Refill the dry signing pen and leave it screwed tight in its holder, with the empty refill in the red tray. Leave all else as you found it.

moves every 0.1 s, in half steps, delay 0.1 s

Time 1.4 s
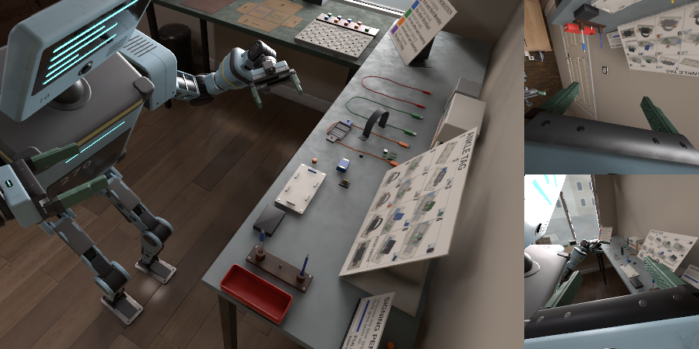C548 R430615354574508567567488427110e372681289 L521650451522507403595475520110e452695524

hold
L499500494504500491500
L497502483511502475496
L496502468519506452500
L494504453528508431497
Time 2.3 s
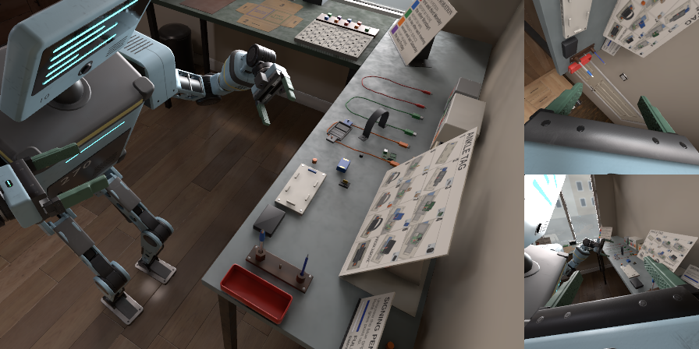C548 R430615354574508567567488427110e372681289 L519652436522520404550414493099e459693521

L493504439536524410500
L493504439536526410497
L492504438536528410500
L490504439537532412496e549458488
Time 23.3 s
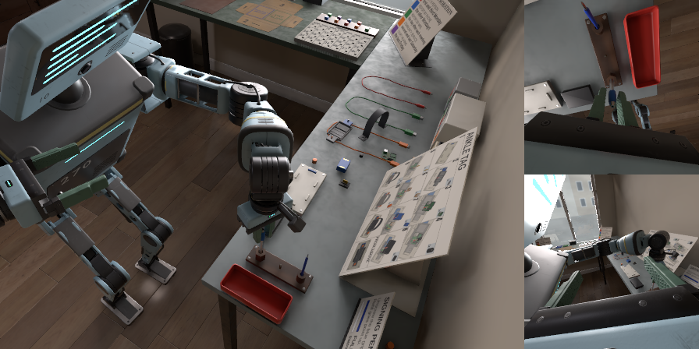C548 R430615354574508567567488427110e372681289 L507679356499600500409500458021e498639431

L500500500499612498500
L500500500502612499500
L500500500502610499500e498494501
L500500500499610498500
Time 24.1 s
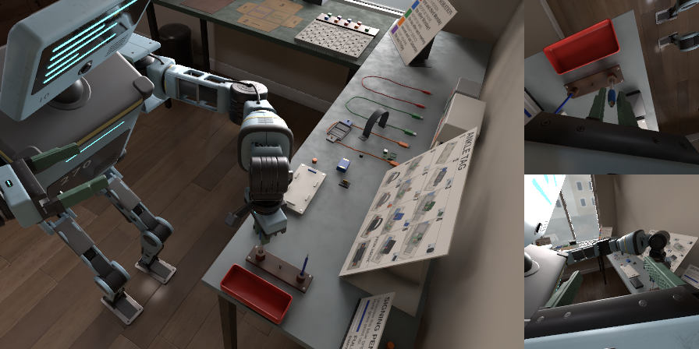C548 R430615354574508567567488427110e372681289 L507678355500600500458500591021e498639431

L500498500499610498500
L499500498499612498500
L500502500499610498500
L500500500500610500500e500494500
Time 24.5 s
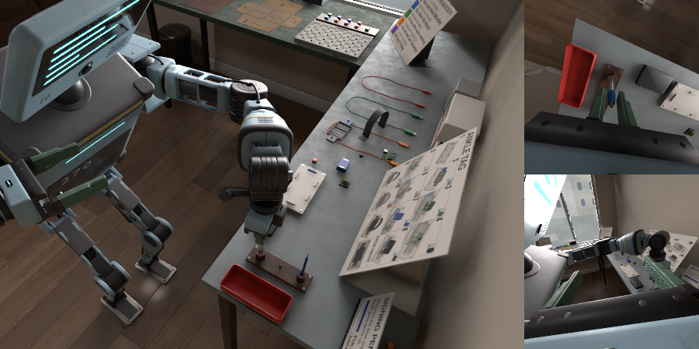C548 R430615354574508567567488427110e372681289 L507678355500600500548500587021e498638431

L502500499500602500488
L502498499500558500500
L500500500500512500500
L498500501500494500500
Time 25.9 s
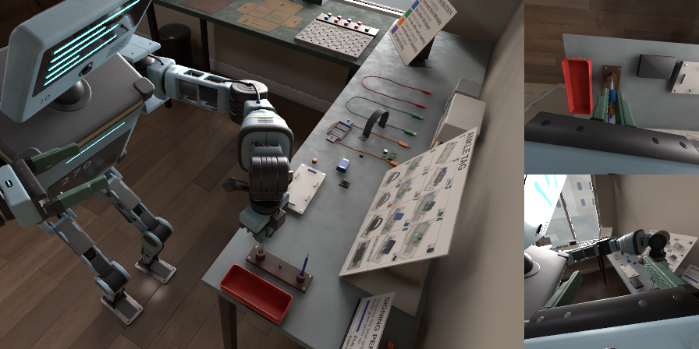C548 R430615354574508567567488427110e372681289 L507678355500600500557500582013e498638431

L500500500501390502500
L500500500501390502500e499496498
L500500500500392500500
L500498500498392501500
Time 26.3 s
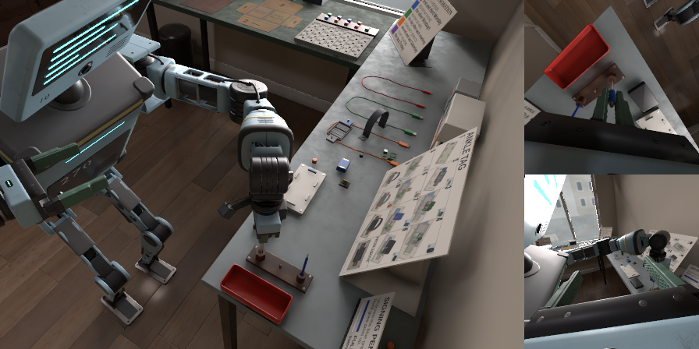C548 R430615354574508567567488427110e372681289 L507678355500600501478499598013e498638431

L500498500498390501500
L500498500500390500500
L499498498501390502500e498496501
L501498497501390502500
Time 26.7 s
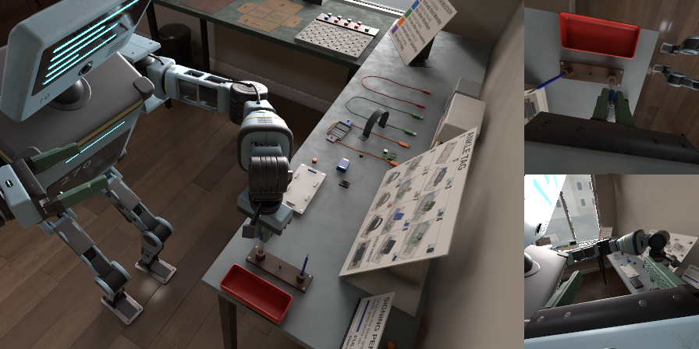C548 R430615354574508567567488427110e372681289 L507678356500600500414500550013e498639431

L502498499500390500500
L502498499498390501500
L500498500498390501500e502500503
L500498500500390500500
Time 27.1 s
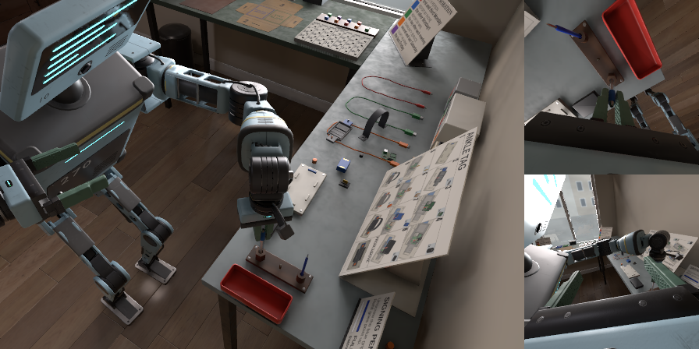C548 R430615354574508567567488427110e372681289 L507678356500600500404500470013e498639430

L500498500500390500500
L502498499500390500500
L502498499498390501500e501500502
L502498499498390501500
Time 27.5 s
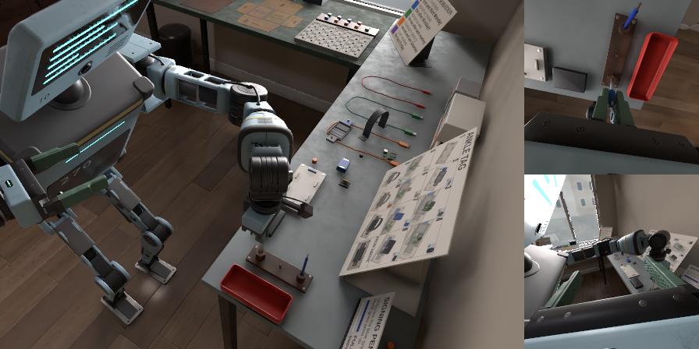C548 R430615354574508567567488427110e372681289 L507678356500600501448501415013e497639430

L500498500500392500500
L499498498500390500500e500496500
L500498500500390500500
L500498500500392500500
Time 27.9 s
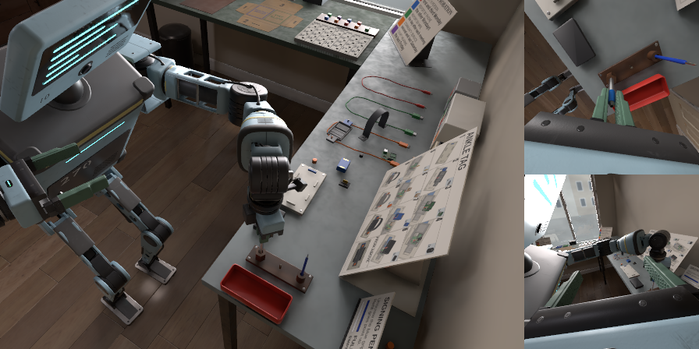C548 R430615354574508567567488427110e372681289 L507678355500600500538500407013e497639430

L500500500500390500500
L500498500500398500500
L500478500500436500500e498488497
L500454500e496468498
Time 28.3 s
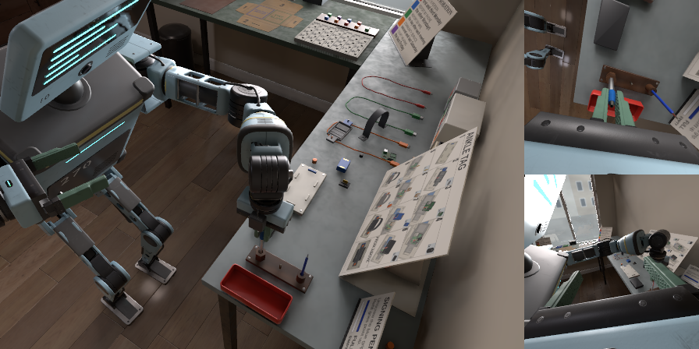C548 R430615354574508567567488427110e372681289 L507677355500600500591500458013e497640430

L500444500e495458499
L500450500e494456501
L500468500e496470500
hold
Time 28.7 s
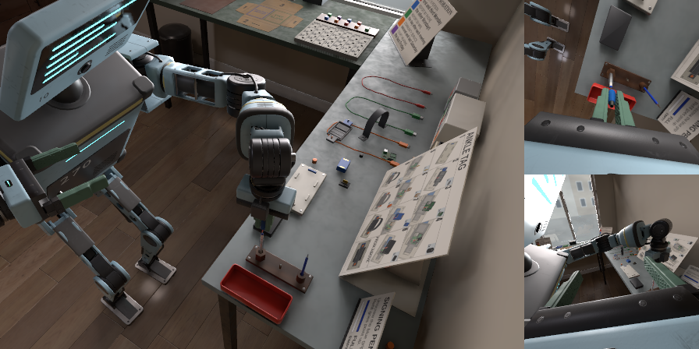C548 R430615354574508567567488427110e372681289 L507667355500600500593500462013e496632429

hold
hold
R514510501499504505495 L505498509495512499500
R532522503497508511483 L511496519488530495500
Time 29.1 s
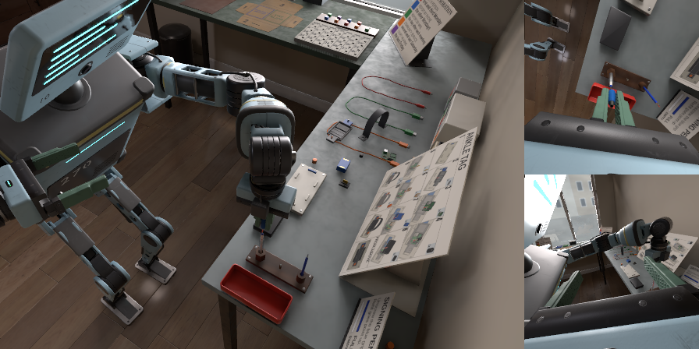C548 R430615354574508566567489426110e372681289 L507665355500600500592500461013e496631429

R554538506495514519500 L521494536482550492500
R572552505494518526487 L526494550476566486500
R583560504495522531500 L530492557474578478500e532518613
R585562504495524531488 L531490558473582474500e524518611
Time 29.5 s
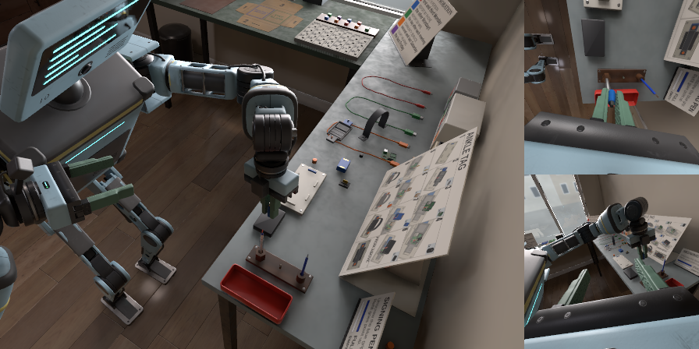C548 R443625354579523557559496420080e375677288 L512664364505598483568484428013e502634443

R587562503494526529500 L531488558475582468500e515522611
R586564502494528529489 L532490560476580463500e506526616
R586564502494530529500 L533488562480580456500
R584564503494530529491 L530486561479576452500
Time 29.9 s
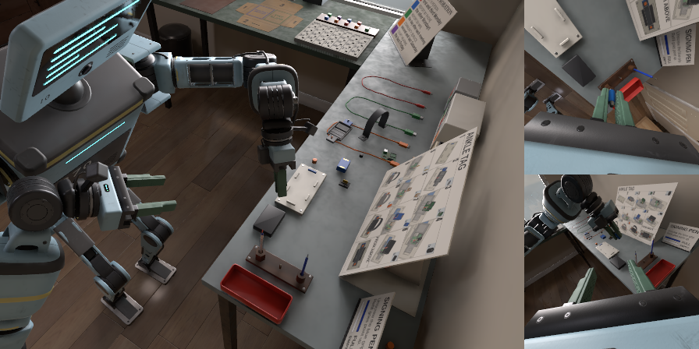C548 R462638355581542540542504410057e386673290 L519662377512591460508458409013e506639468

R584564503493530527500 L530486557481570451500
R583562501492530526491 L528488553486562451500
R583562501493532525500 L521492541489546460500
R582562499493532525492 L513494527493530472500
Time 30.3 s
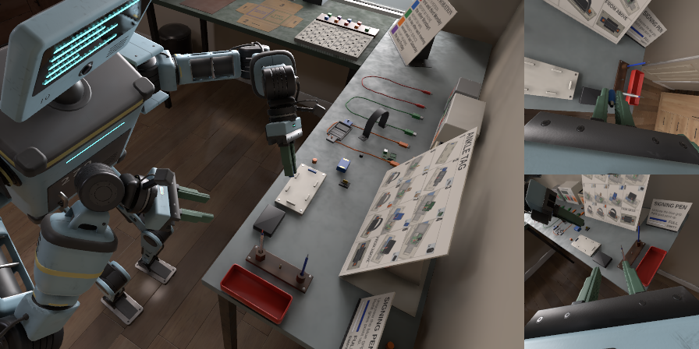C548 R480652355577560519520505402039e400669297 L525659389518579441449456426013e502644490

R578560499492532523500 L507498512497516486500
R572554501492530518497 L502500503500506496500
R556540501494524513500
R537526500496516509500
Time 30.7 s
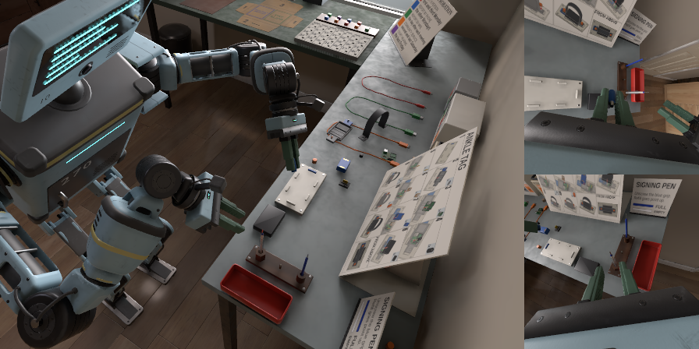C548 R497664355569572499497501400028e413666307 L526659392519575437438459433013e500645497

R518514499
hold
R500500500
hold
R501502502500500500497
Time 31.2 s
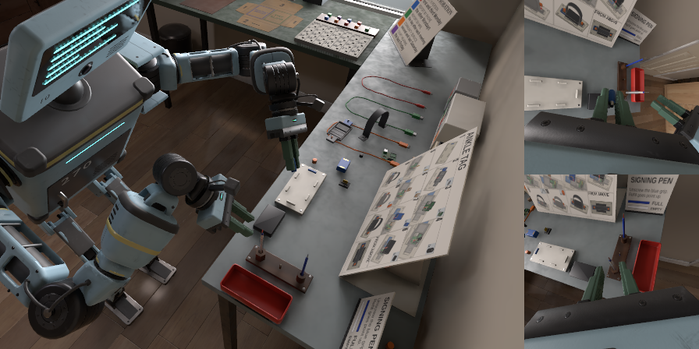C548 R500667355567574495492500400028e417665311 L526659392519575437438459433013e500645497

R510510501
R519520501
R528532500500500500493
R532538500500500500490
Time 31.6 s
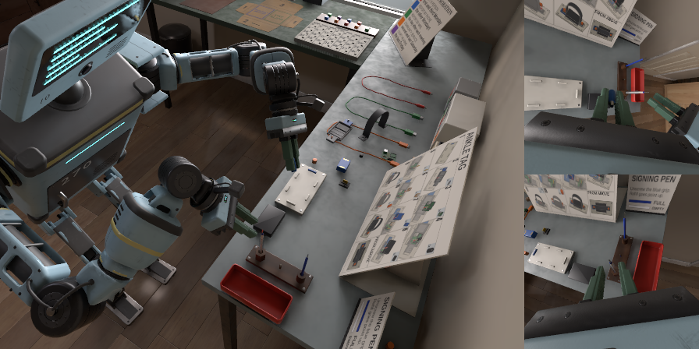C548 R503670355567574495492500400019e417666312 L526659392519575437438459433013e500645497

R527532499
R520522498
R511514499
R504506500
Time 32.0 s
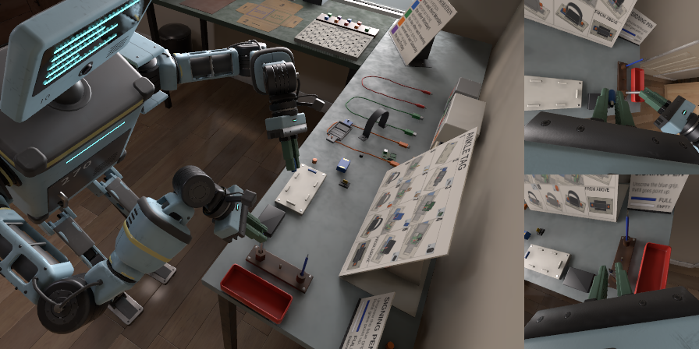C548 R508676355567574495492500400015e418668314 L526659392519575437438459433013e500645497

hold
hold
R500500500500500500485
hold
hold
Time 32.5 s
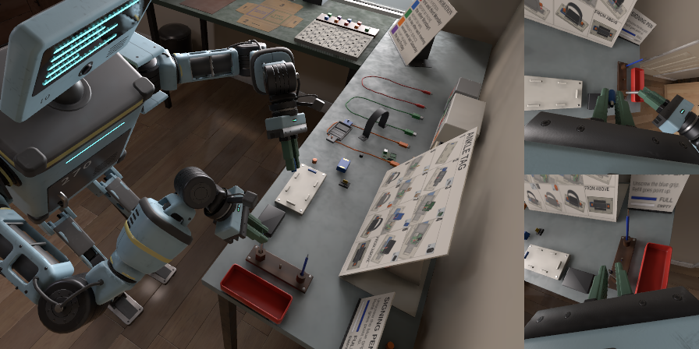C548 R509677355567574495492500400008e418669314 L526659392519575437438459433013e500645497

hold
hold
hold
R500484500
R500464500
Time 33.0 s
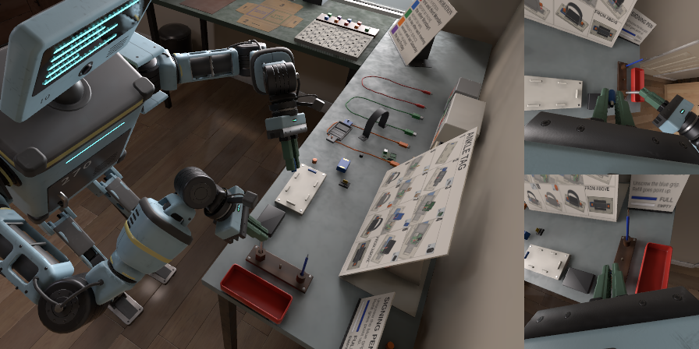C548 R509676355567574495492500400004e418669314 L526659392519575437438459433013e500645497

R500436500
R500416500
R500404500
R501408495499502498500
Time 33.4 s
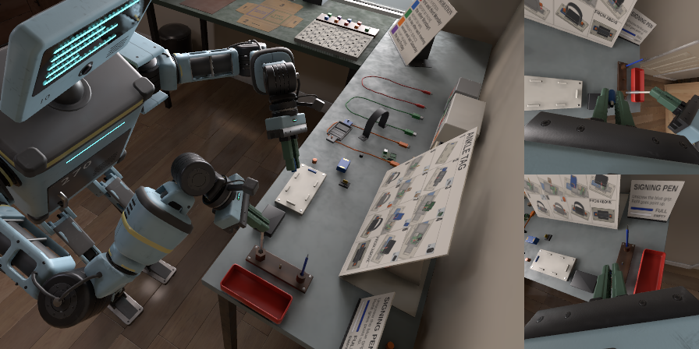C548 R509664355567574495492500400004e421661315 L526659392519575437438459433013e500645497

R506438462497512490500
R511480427495524482500
R513520410493530476500
R514546411493530472500
